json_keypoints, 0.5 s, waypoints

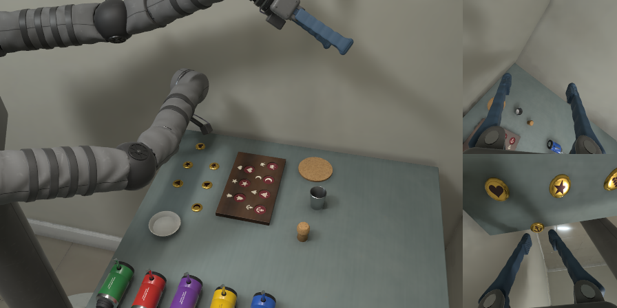R 458 166 819, -37 22 -90, -52 -86 0, 40. L 840 -87 1219, 72 -43 -54, -20 -88 43, 124. Camera 397 -875 1724, 18 71 -68, 96 -28 -3
{"right": {"points": [502.7, 140.2, 927.3, 473.8, 192.0, 818.8, 443.0, 141.0, 819.0]}, "left": {"points": [753.6, -35.2, 1284.3, 825.9, -150.1, 1250.1, 855.0, -23.2, 1188.6]}}

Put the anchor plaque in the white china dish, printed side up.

{"right": {"points": [511.9, 134.2, 908.4, 476.2, 190.9, 804.5, 445.4, 139.9, 804.3]}}
